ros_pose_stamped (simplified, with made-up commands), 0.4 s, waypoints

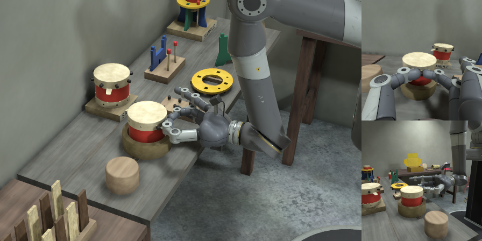R 623 41 96, 100 -6 -8, -6 -100 1, 3, tips 0 -15 157, 30 98 175, 0 12 160, -30 94 176. Camera 208 1260 1021, 24 -78 -58, -95 -32 3
pose: {position: {x: 0.6227, y: 0.0408, z: 0.0963}, orientation: {x: 0.733, y: -0.019, z: 0.680, w: 0.022}}
gripper: {position: 0.0030}
thumb: {thumb_x: 0.0000, thumb_y: -0.0146, thumb_z: 0.1567}
index: {index_x: 0.0303, index_y: 0.0983, index_z: 0.1754}
middle: {middle_x: 0.0000, middle_y: 0.0117, middle_z: 0.1595}
ring: {ring_x: -0.0303, ring_y: 0.0943, ring_z: 0.1759}

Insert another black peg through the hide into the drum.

pose: {position: {x: 0.6200, y: 0.0402, z: 0.0961}, orientation: {x: 0.733, y: -0.019, z: 0.680, w: 0.022}}
gripper: {position: 0.0040}
thumb: {thumb_x: 0.0000, thumb_y: -0.0164, thumb_z: 0.1566}
middle: {middle_x: 0.0000, middle_y: 0.0133, middle_z: 0.1595}
ring: {ring_x: -0.0303, ring_y: 0.0944, ring_z: 0.1758}
